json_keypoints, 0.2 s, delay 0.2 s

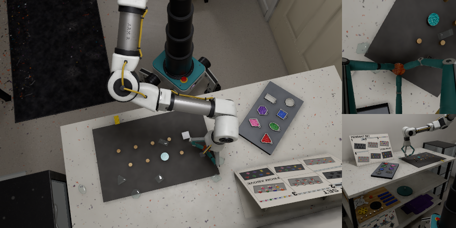R 494 -399 33, -7 -13 -99, -85 53 -1, 27, tips 0 -19 167, 17 10 167, -19 10 167. Base. Camera 544 -661 1242, -21 22 -95, 74 67 -1
{"arm": {"points": [502.5, -384.2, 152.0, 513.9, -412.0, 33.4, 473.6, -386.9, 33.2], "thumb": [0.0, -19.0, 166.7], "index": [17.3, 10.2, 166.6], "middle": [-18.6, 10.3, 166.8]}, "base": [0.0, 0.0, 0.000]}

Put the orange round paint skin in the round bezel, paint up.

{"arm": {"points": [567.1, -256.0, 154.6, 576.0, -274.0, 35.2, 547.6, -257.9, 35.1], "thumb": [0.0, -15.5, 164.9], "index": [13.4, 8.0, 164.6], "middle": [-14.1, 7.7, 164.3]}, "base": [0.0, 0.2, 0.000]}
